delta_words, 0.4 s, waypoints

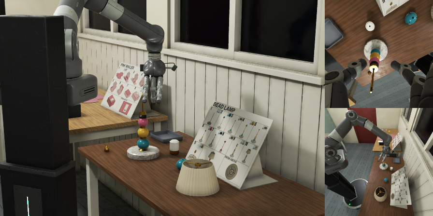R -36 463 2210, 0 100 -1, -9 -1 -100, 58, tips 0 -41 176, 30 123 159, 0 39 178, -30 124 157. Base. Camera 749, 0 23 97, 100 0 0

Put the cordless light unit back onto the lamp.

R right 28 down 35 away 1 ccw 46 open 1t500500500i500502498m500500500 B500500500
